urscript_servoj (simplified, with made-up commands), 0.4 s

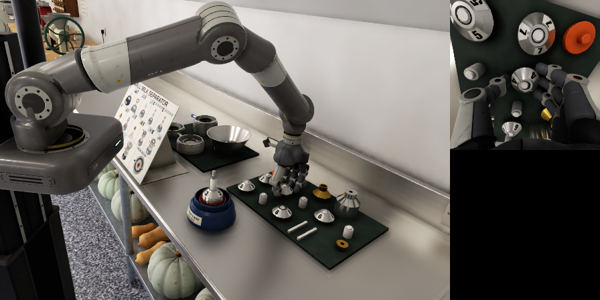R joints -10 64 30 76 -52 57 -17, 641 322 36, 1 1 -100, 61 79 2, 55, tips 0 -40 177, 30 29 178, 0 39 179, -30 29 178. Torso joints 915. Base. Camera 489 -637 620, -6 90 -44, 99 9 6
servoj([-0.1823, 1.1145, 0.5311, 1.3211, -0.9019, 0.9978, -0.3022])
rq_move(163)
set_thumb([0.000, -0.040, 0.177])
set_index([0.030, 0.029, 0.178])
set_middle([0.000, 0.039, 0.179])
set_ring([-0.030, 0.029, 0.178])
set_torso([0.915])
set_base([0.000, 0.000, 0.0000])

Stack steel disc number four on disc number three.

servoj([-0.1778, 1.0862, 0.5367, 1.3330, -0.8950, 1.0165, -0.3126])
rq_move(190)
set_thumb([0.000, -0.031, 0.174])
set_index([0.030, 0.028, 0.177])
set_middle([0.000, 0.032, 0.177])
set_ring([-0.030, 0.030, 0.177])
set_base([0.000, 0.000, -0.0004])
